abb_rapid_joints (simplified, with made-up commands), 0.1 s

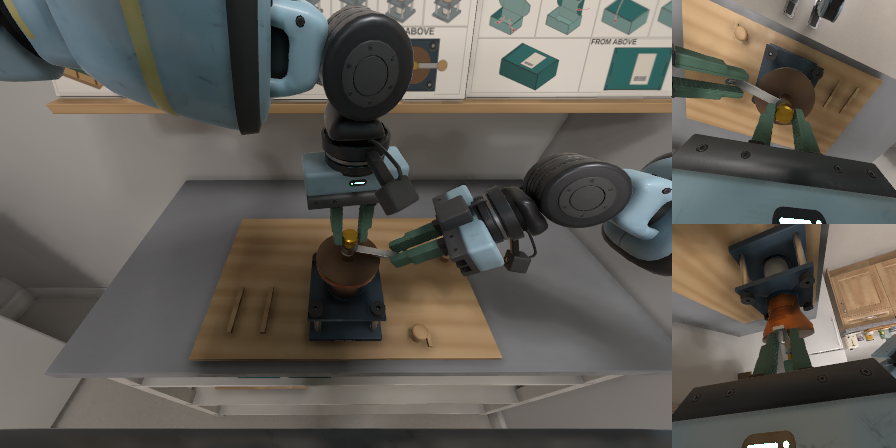R joints 114 61 -88 128 112 -45 -26, 403 -97 1056, 7 77 -64, -100 9 0, 17. L joints 146 9 -104 98 121 -78 89, 409 -20 1093, 0 0 -100, -14 99 0, 25. Torso joints 438. Base. Head 0 46. Camera 177 0 1351, 70 0 -72, 0 -100 0
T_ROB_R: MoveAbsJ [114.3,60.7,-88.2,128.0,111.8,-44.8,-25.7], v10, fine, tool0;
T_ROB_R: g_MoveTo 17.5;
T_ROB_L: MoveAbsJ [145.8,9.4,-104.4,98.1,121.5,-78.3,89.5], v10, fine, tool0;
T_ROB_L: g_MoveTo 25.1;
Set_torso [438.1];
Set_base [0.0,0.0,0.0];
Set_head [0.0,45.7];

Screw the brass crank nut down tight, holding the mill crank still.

T_ROB_L: MoveAbsJ [145.8,9.4,-104.4,98.2,121.5,-78.3,89.5], v10, fine, tool0;
T_ROB_L: g_MoveTo 0.3;
Set_base [0.0,-0.1,0.0];
Set_head [0.0,45.6];
